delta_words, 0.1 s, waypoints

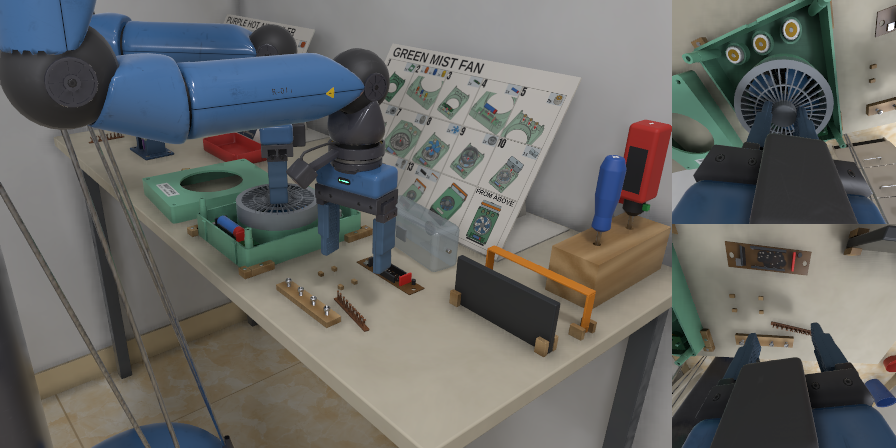R 25 372 712, 0 100 -1, 79 0 -61, 74. L -95 371 927, 0 100 0, 13 0 -99, 34. Base. Camera 451, 0 42 91, 100 0 0

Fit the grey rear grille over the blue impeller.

R right 0 tipaway 0 L down 2 tipaway 0 open 14 B500500500
